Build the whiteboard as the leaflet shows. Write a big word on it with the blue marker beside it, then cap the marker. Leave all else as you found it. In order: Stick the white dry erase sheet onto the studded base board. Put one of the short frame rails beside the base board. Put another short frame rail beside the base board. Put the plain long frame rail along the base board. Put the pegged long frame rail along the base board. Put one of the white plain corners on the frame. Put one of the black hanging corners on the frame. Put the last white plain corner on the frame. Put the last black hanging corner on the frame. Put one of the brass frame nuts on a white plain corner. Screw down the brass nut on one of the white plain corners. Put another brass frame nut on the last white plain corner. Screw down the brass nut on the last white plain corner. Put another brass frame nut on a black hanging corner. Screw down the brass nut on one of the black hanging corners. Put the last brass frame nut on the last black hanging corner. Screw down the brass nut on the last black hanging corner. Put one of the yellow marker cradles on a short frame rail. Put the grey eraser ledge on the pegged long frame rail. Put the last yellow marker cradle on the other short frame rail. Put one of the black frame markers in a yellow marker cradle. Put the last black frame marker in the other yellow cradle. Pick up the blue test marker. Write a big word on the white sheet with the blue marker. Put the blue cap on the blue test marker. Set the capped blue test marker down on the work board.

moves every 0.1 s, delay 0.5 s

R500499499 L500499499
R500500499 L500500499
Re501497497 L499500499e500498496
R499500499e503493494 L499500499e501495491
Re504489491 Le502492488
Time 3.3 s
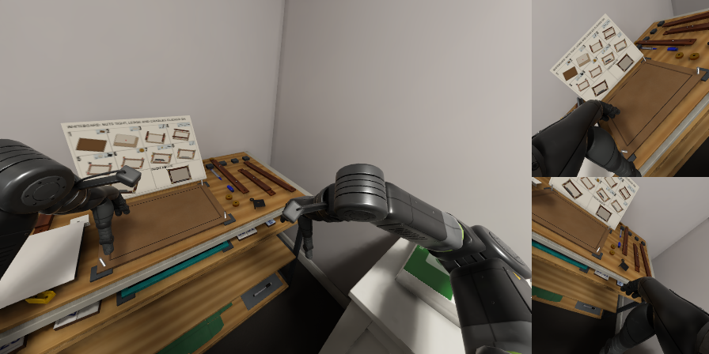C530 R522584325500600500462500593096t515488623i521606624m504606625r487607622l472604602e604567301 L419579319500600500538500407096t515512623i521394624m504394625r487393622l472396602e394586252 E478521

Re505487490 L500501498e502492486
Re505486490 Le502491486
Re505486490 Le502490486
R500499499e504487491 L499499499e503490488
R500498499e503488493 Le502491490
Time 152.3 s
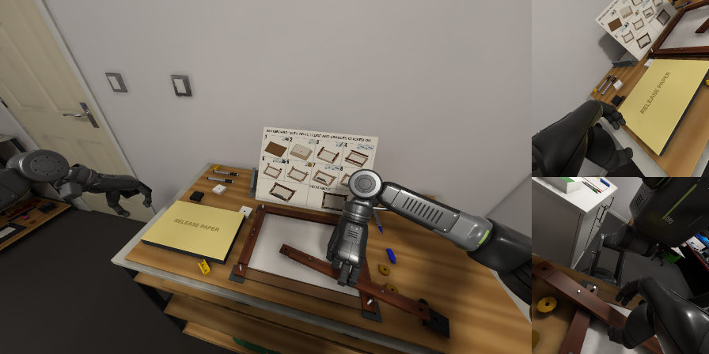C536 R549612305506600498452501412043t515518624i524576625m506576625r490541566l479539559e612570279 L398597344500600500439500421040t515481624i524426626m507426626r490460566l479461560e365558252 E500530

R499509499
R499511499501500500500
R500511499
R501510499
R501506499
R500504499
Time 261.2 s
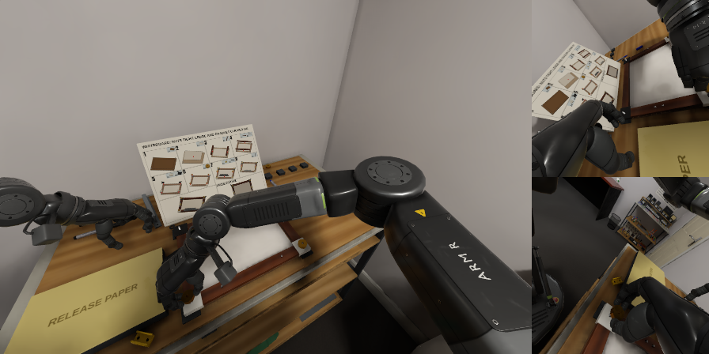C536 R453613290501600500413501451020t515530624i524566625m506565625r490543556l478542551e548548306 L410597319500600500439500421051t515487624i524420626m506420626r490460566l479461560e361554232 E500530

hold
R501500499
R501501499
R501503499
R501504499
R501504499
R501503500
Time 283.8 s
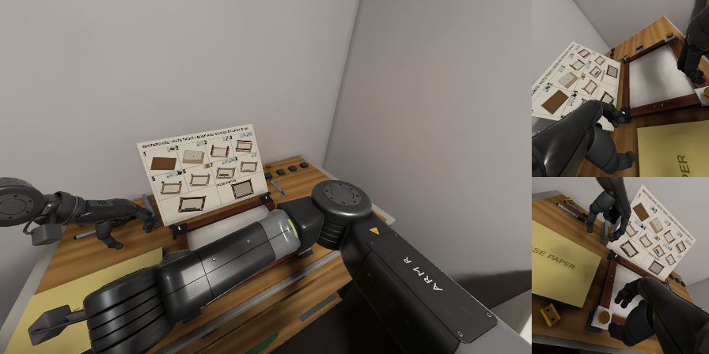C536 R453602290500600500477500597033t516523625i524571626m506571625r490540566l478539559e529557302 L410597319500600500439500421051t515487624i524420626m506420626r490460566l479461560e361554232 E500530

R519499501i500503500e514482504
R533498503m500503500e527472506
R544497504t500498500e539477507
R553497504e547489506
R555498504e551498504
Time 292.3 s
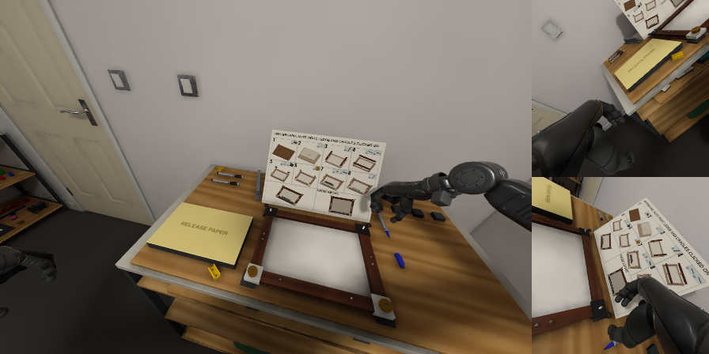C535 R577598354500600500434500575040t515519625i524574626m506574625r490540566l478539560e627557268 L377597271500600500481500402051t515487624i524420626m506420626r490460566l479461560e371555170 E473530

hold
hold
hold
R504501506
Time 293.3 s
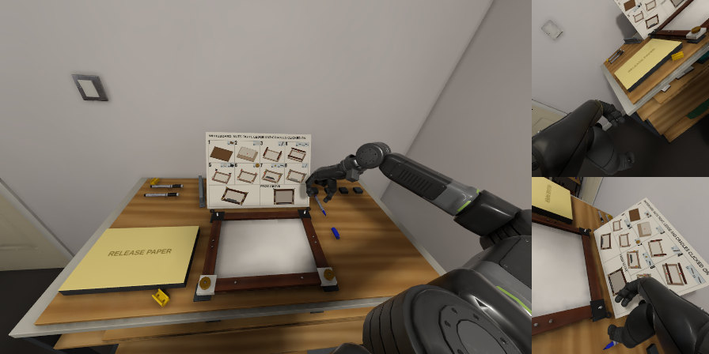C534 R551598369500600500420500560040t515519625i524574626m506574625r490540566l478539560e616558293 L370598246500600500501500400051t515487624i524420626m506420626r490460566l479461560e384555146 E462530

R532509541505498499500
R531509541504498499500
R530509541504499499500
R525509540505499499500
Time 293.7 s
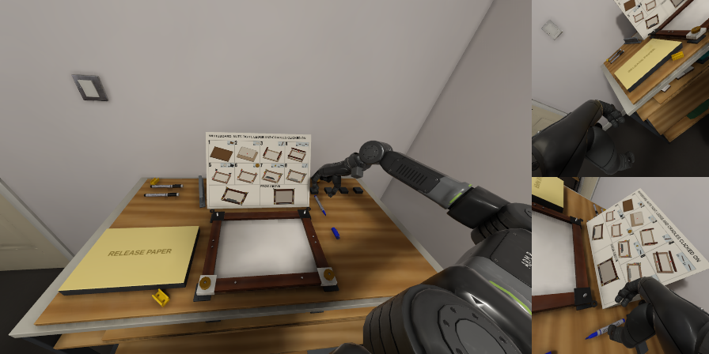C534 R561602383500600505419498559040t515519625i524574626m506574625r490540566l478539560e613557299 L370598246500600500501500400051t515487624i524420626m506420626r490460566l479461560e384555146 E462530

R516507537505499499500
R497505532505499499500
R478503528505499499500
R463501524505499499500e479498517
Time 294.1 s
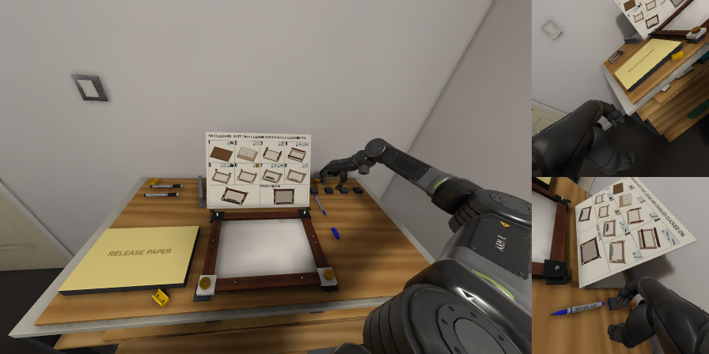C534 R575606400501599510418495557040t515519625i524574626m506574625r490540566l478539560e605556310 L370598246500600500501500400051t515487624i524420626m506420626r490460566l479461560e384555146 E462530

R456501520505499500500
R456505517504499500500
R464511514503499500500
R476512509
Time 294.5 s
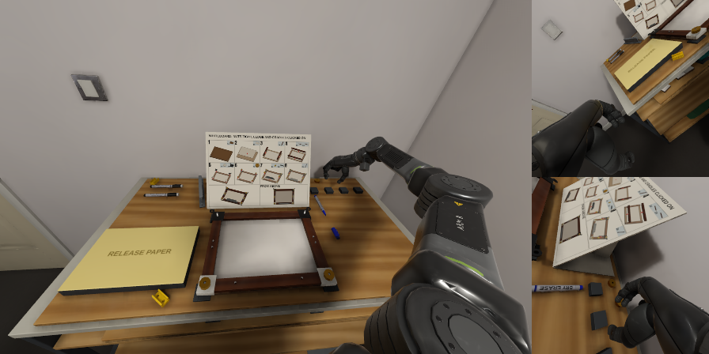C534 R579609414501599516417492555040t515519625i524574626m506574625r490540566l478539560e597556319 L370598246500600500501500400051t515487624i524420626m506420626r490460566l479461560e384555146 E462530

R487511505502500500500
R494507501
R498503500
R500501499
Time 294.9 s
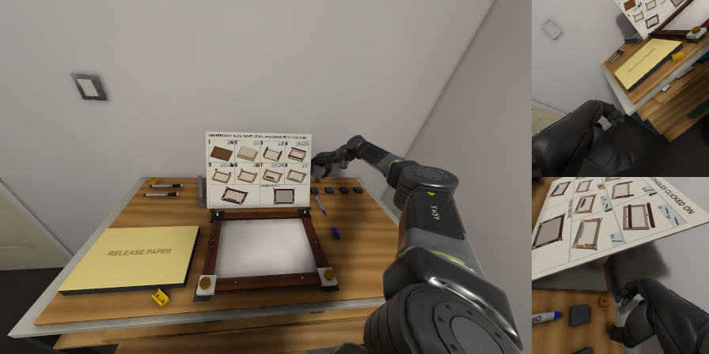C534 R561611424501598522416489553040t515519625i524574626m506574625r490540566l478539560e586556327 L370597246500600500501500400051t515487624i524420626m506420626r490460566l479461560e384555146 E462530

hold
hold
hold
hold
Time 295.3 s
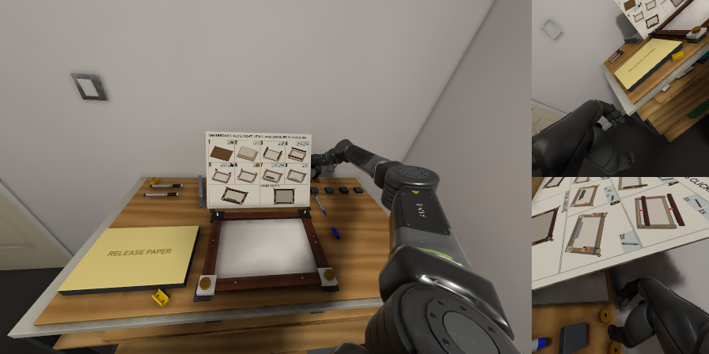C534 R556615426501597524416488553040t515519625i524574626m506574625r490540566l478539560e584558328 L370597246500600500501500400051t515487624i524420626m506420626r490460566l479461560e384555146 E462530

hold
R500497499
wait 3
R500502499
R499506499
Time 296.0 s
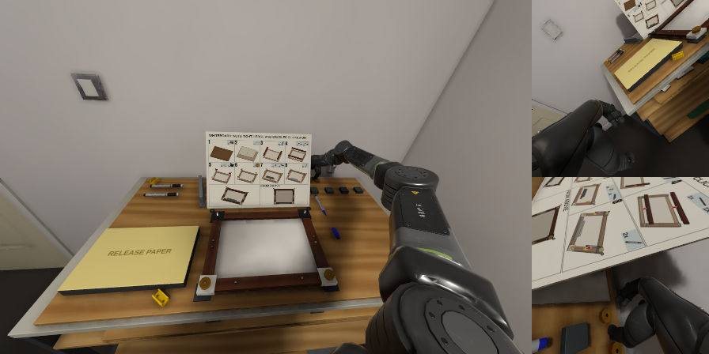C534 R556616426501597524416488553040t515519625i524574626m506574625r490540566l478539560e584558328 L370598246500600500501500400051t515487624i524420626m506420626r490460566l479461560e384555146 E462530

R499511500
R499514500500501499500
R499513499
R499510499
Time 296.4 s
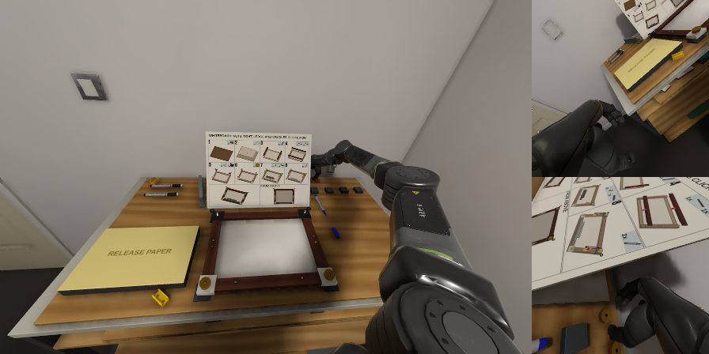C534 R556616426501597524416488553040t515519625i524574626m506574625r490540566l478539560e584558328 L370598246500600500501500400051t515487624i524420626m506420626r490460566l479461560e384555146 E462530

R500507499
R500504499
R500501499
hold
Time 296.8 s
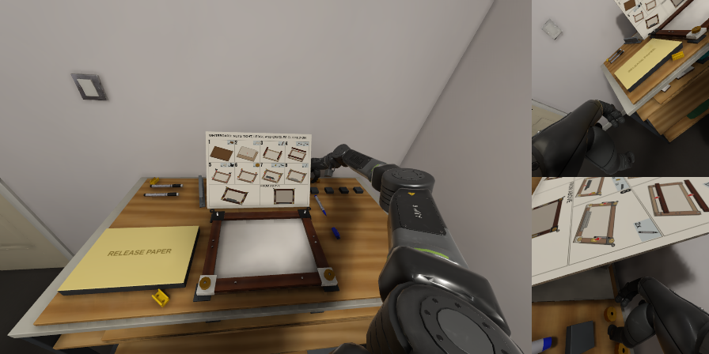C534 R556621426502597524416489553040t515519625i524574626m506574625r490540566l478539560e583560329 L370598246500600500501500400051t515487624i524420626m506420626r490460566l479461560e384555146 E462530

Rt500504500i500496500m500497500
Rt500509500i500491500m500492500
Rt500507500i500494500m500494500
Rt501506499i500497499m500498499r500500499l500500499
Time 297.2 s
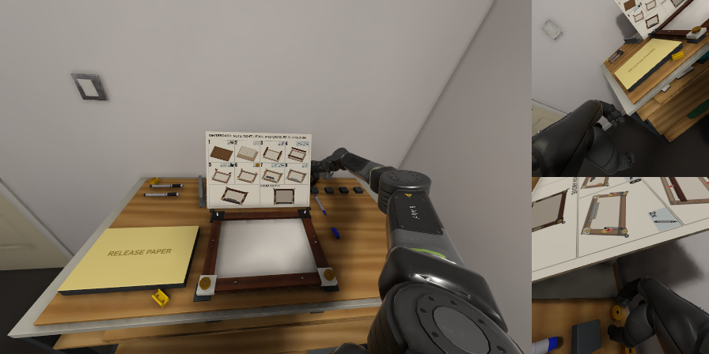C534 R556624426502597524416488553040t515519625i524574626m506574625r490540566l478539560e583561329 L370598246500600500501500400051t515487624i524420626m506420626r490460566l479461560e384555146 E462530

Rt501510498i499495499m500496499r500500497l501500497
Rt501512497i499494498m500495498
Rr500500497
Ri499494499m500496499r500500497l501500498
Rl501500498
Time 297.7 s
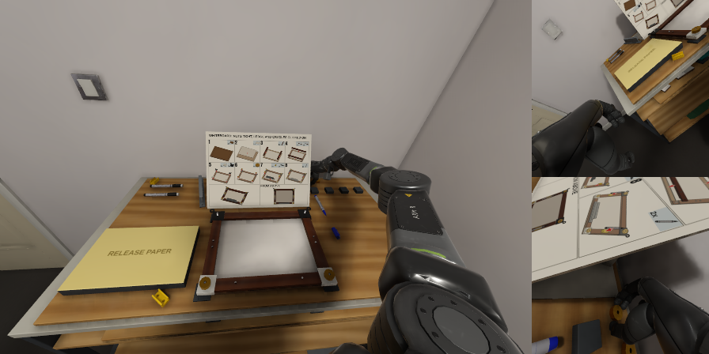C534 R556624425502597524416489553026t515526624i524567625m506568625r490540566l478539559e583561329 L370598246500600500501500400051t515487624i524420626m506420626r490460566l479461560e384555146 E462530

Rt501504499i500495499m500499500r500500497l500500498
Rr500500497l500500498
Rl500500498
Rt501506499m500498500r500501498l500501498
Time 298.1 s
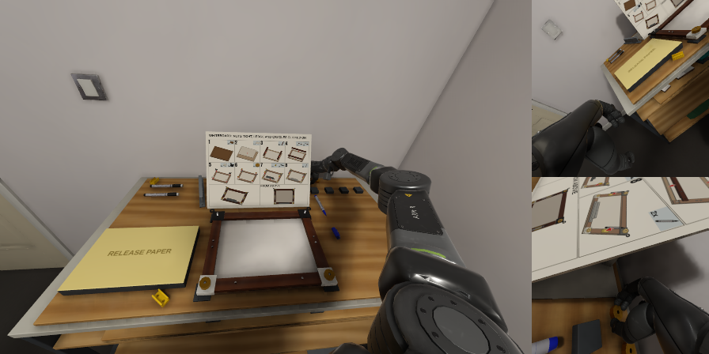C534 R556624425502597524416489553020t515530624i523566625m506566624r490540563l479539557e583561329 L370597246500600500501500400051t515487624i524420626m506420626r490460566l479461560e384555146 E462530

hold
R500497500
R500493500r500501499l500501499
R501485500
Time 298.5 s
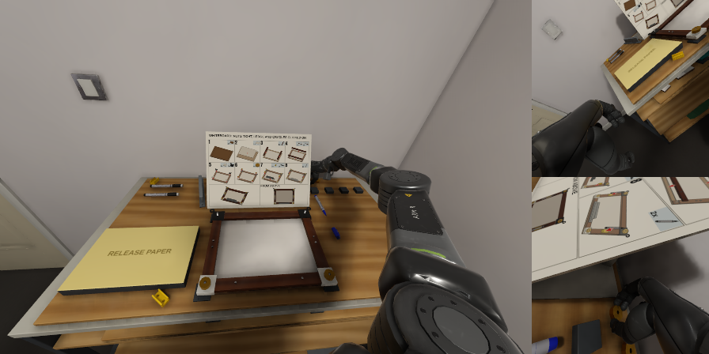C534 R556624426502597524416489553021t515529624i524565625m506565624r490540559l479539553e583561329 L370598246500600500501500400051t515487624i524420626m506420626r490460566l479461560e384555146 E462530

R504476499
R509466498t501507498i499495499r499501499
R516460497500499501500e508486496
R520462491e515485491
R520471480500499500500
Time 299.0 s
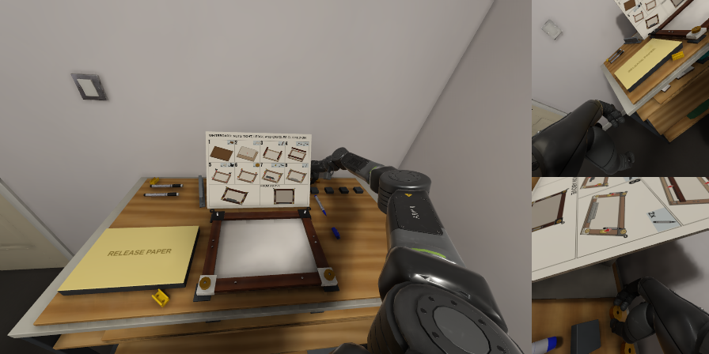C534 R556622426502597524416489553021t515529624i524565625m506565625r490541558l479541552e583560329 L370598246500600500501500400051t515487624i524420626m506420626r490460566l479461560e384555146 E462530

R517484466
R512495453500499500500
R507503446
R505506444t501508498i499494499m500497499r500501499
